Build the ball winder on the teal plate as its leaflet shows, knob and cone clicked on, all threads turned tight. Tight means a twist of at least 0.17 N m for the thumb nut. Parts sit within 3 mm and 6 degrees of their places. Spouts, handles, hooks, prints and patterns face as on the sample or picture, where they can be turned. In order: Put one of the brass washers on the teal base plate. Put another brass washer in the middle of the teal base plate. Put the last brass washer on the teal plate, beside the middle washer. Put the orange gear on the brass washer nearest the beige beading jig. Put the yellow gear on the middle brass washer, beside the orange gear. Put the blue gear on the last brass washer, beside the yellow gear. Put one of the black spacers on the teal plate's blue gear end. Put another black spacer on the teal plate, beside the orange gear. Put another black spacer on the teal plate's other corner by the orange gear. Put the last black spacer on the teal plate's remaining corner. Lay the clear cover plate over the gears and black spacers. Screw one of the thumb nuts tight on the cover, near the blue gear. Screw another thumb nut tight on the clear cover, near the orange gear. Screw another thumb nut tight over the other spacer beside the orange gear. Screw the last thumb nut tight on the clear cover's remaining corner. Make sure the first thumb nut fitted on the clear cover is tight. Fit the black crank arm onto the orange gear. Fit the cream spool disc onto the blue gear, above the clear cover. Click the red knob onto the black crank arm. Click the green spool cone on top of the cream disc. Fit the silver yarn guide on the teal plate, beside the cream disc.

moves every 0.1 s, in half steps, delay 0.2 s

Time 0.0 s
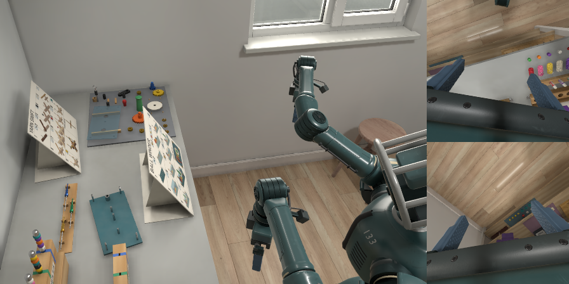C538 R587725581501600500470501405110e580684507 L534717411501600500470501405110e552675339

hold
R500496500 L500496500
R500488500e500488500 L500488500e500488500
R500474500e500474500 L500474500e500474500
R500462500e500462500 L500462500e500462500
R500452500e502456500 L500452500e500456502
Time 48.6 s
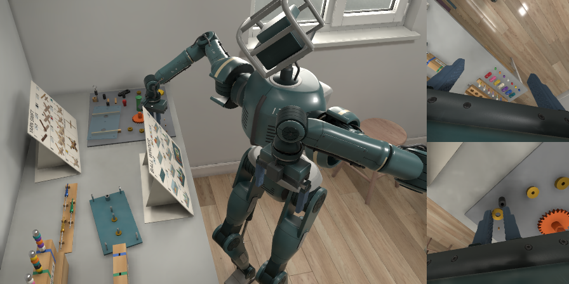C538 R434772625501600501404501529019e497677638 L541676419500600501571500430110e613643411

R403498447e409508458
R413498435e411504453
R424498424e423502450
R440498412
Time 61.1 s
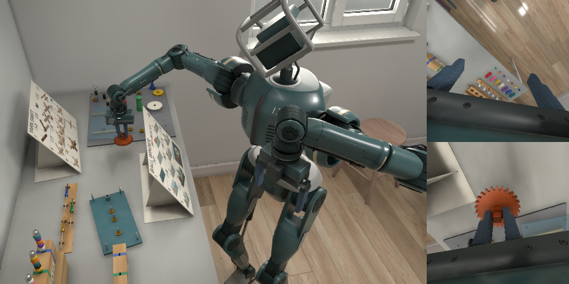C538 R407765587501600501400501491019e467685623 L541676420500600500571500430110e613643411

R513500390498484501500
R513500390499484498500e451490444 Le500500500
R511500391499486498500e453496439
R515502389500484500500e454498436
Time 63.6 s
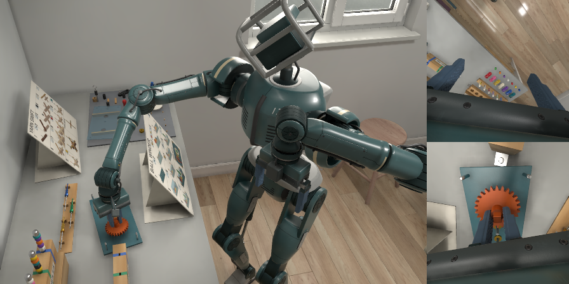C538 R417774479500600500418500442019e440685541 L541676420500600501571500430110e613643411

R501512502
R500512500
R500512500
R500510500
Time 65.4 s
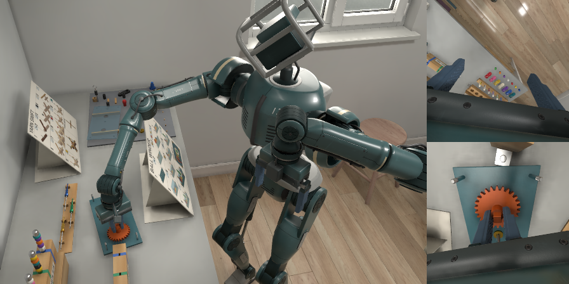C538 R417782479500600501418500442019e441690540 L541676420500600501571500430110e613643411

hold
hold
R500492500
R500470500
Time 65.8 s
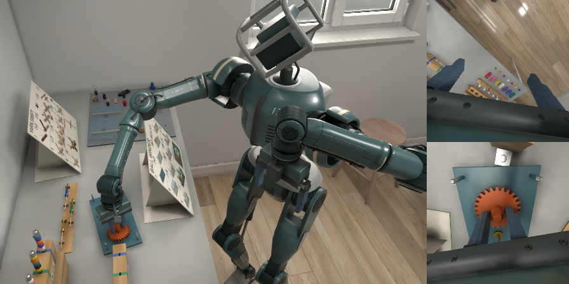C538 R417783479500600501418500442029e441690539 L541676420500600501571500430110e613643411

R500448500
R500442500
R500452500
R500474500
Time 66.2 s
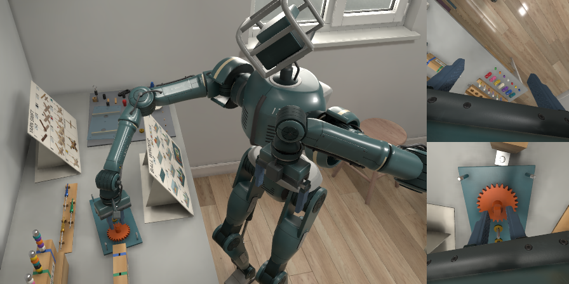C538 R417775479500600500418500442029e440687541 L541676420500600501571500430110e613643411

hold
hold
hold
hold
hold
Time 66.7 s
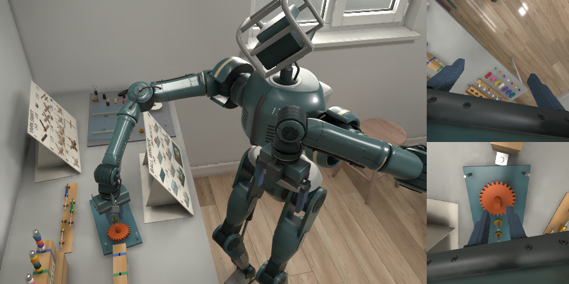C538 R417771479500600500418500442029e440684543 L541676420500600501571500430110e613643411

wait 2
B500499501
B497496504
B493490508
B488483513
B484476518
B480471522
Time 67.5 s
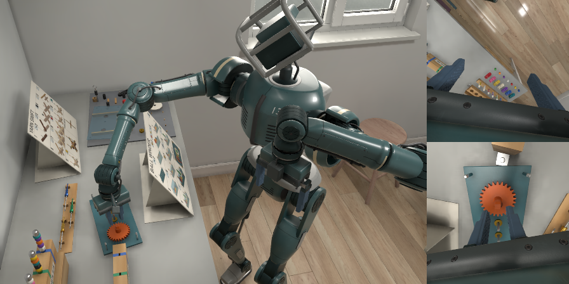C538 R418771479500600501419500441029e439684543 L542676421500600501572500431110e614643414

R500500500 B478468525
B476465527
B475463528
B475463528
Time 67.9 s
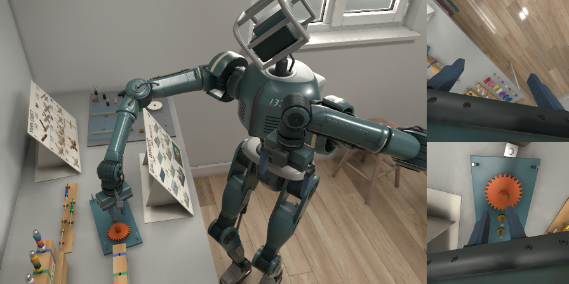C538 R419771484500600501423500437029e436684549 L546676434500600501576500435110e618643430

B476464528
B477467526
B479470523
B483475519
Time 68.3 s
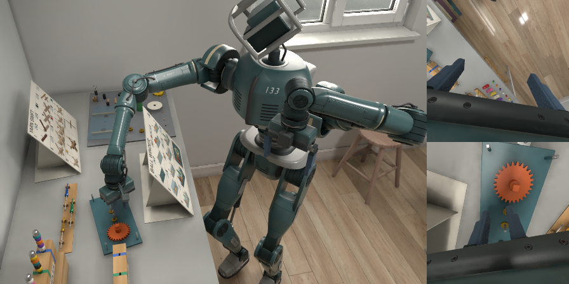C538 R420771491500600500428500431029e432684557 L551676451500600500581500442110e623643454

B487481515
B491487510
B495494505
hold
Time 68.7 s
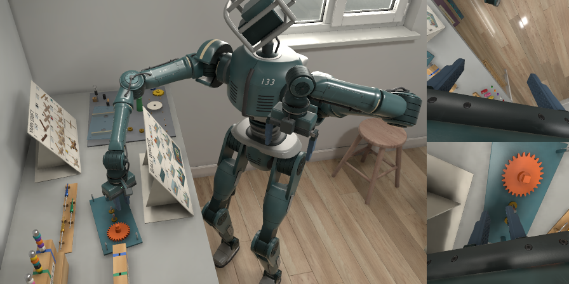C538 R420771496500600500432500426029e428684563 L553676464500600500584500446110e625643470

hold
hold
hold
hold
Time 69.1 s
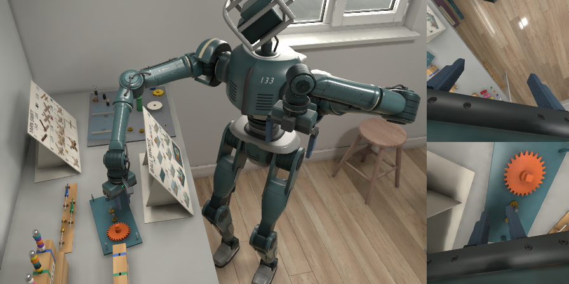C538 R420771496500600500433500426029e428684563 L554676465500600501585500447110e625643473

hold
hold
R494498529500504500511
R487498561500508500500
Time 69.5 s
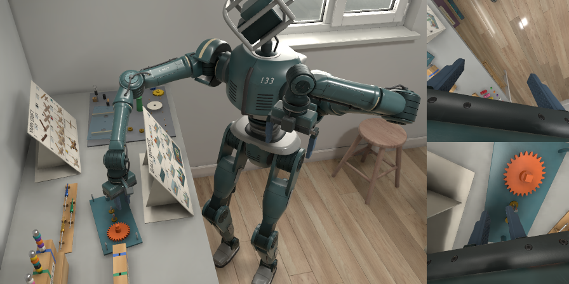C538 R420771497500600500433500426029e428684563 L554676465500600501585500447110e625643473

R479496588500512500500
R476496601500514500500
R473496607500514500500
R476496609500514500500
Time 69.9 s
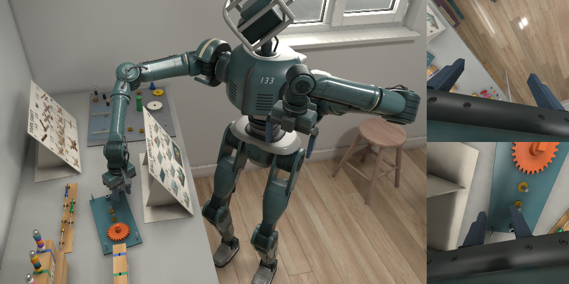C538 R417770510500600500428500430040e423682573 L554676466500600501585500447110e625643473

R476496609500514500500
R476496609502514498500
R474496609502514498500
R474496609502514500500
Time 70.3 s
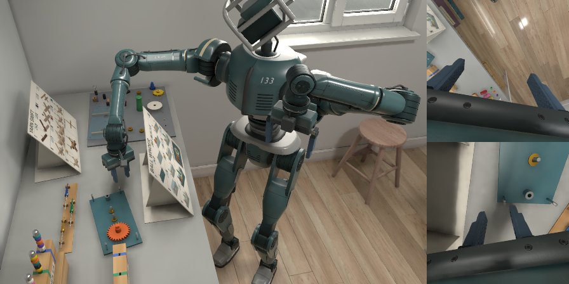C538 R413769533499600500422500438040e419679595 L554676466500600501585500447110e625643473

R476496609500514500500
R476496609500514500500
R476496609502516500500
R478496608502516500500
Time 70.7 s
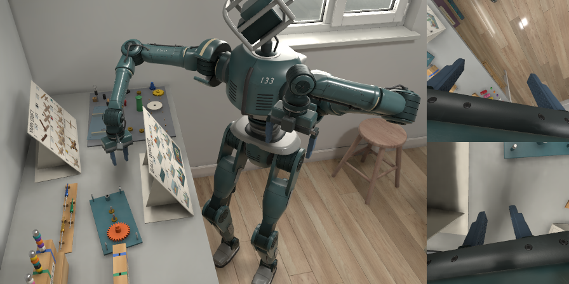C538 R408768556500600500416500446040e421679617 L554676466500600501585500447110e625643473

R482496610500514500500
R486496611500514500500
R492496610502514500500e561508584
R496496610502514500500e564512579
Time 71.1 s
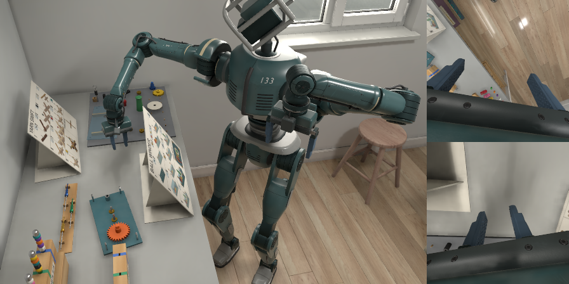C538 R404767579500600500410500456040e430679637 L554676466500600501585500447110e625643473

R500496611500514500500e570512575
R505496613500514500500e573508568
R510496612500514500500e576506562
R516496611502516500500e577500555
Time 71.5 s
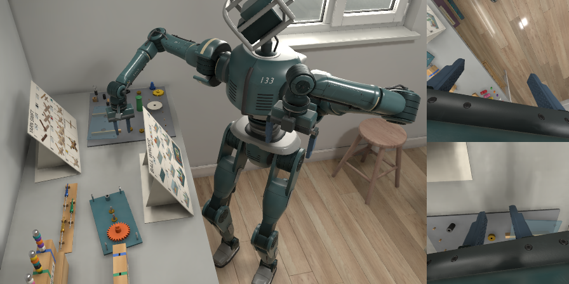C538 R404766602500600500406500465040e443681654 L554676466500600501585500447110e625643473

R520496610502516500500e576496547
R522496608500514500500e579496543
R522496608500514500500e578496537
R524496610500514500500e573494530
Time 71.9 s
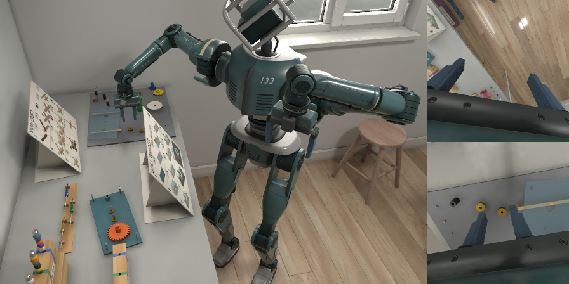C538 R408765625500600501403501476040e459682666 L554676466500600501585500447110e625643473

R524496610502514500500e566494523
R524496610502514500500e559492518
R524496608500516498500e557496514
R524498608500516498500e542482510
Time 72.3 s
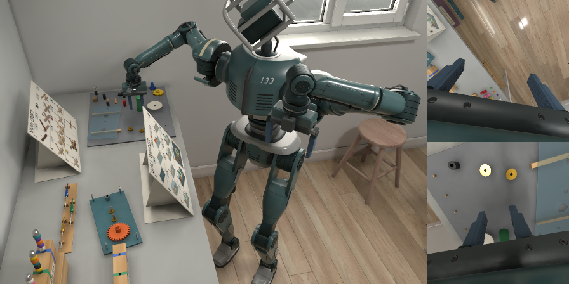C538 R413764648500600501401500486040e475681673 L554676466500600501585500447110e625643473

R524498608500514500500e525458504
R526498607500514500500e510442501
R526496607500514500500e504446497
R524496608500514500500e500468498
